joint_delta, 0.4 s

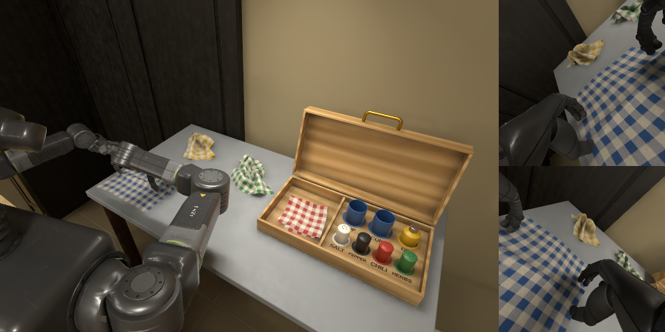R joints 81 -4 -87 76 40 -92 92, 524 109 45, 0 0 -100, 97 -23 0, 45, tips 15 17 125, 23 77 126, 6 77 125, -10 40 66, -21 39 59. L joints 68 55 -68 84 72 -53 6, 586 313 28, 0 0 -100, -93 37 0, 42, tips 15 -18 124, 24 -75 125, 6 -75 125, -10 -40 66, -21 -39 60. Torso joints 278. Base. Camera -118 -426 724, 75 24 -62, 29 -96 -1

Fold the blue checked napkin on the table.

R493501477487497540493498t500501500i500499500m500499500r501500500l500500500 L491498499497499509494499t500500500i500500500m500500500r500499499l500500500 T499 B500500500
